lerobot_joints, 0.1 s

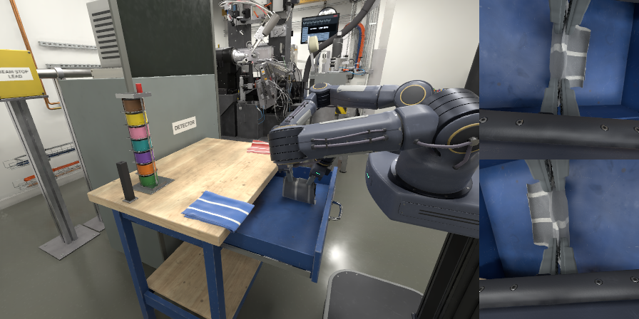R joints 14 85 47 86 -86 85 -109, 455 -84 801, -14 -28 -95, 0 96 -28, 3. L joints 14 97 51 115 -134 70 117, 371 -84 801, 34 -26 -90, 0 -96 28, 4. Torso joints 585. Base. Camera 255 798 1247, 42 -83 -37, -90 -44 -3
{"right_j1.pos": 14.5, "right_j2.pos": 84.7, "right_j3.pos": 47.4, "right_j4.pos": 85.9, "right_j5.pos": -86.3, "right_j6.pos": 85.0, "right_j7.pos": -109.3, "right_grip.pos": 3, "left_j1.pos": 14.3, "left_j2.pos": 96.9, "left_j3.pos": 51.0, "left_j4.pos": 114.6, "left_j5.pos": -133.9, "left_j6.pos": 70.4, "left_j7.pos": 117.4, "left_grip.pos": 3, "t1.pos": 585.4, "forward.pos": 0.0, "left.pos": 0.0, "turn_left.pos": 0.0}

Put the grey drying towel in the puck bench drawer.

{"right_j1.pos": 13.8, "right_j2.pos": 85.2, "right_j3.pos": 47.2, "right_j4.pos": 85.3, "right_j5.pos": -86.3, "right_j6.pos": 84.9, "right_j7.pos": -109.1, "right_grip.pos": 4, "left_j1.pos": 15.3, "left_j2.pos": 96.8, "left_j3.pos": 50.4, "left_j4.pos": 115.2, "left_j5.pos": -134.8, "left_j6.pos": 69.9, "left_j7.pos": 117.5, "left_grip.pos": 5, "t1.pos": 585.3, "forward.pos": -0.1, "left.pos": 0.0, "turn_left.pos": 0.0}
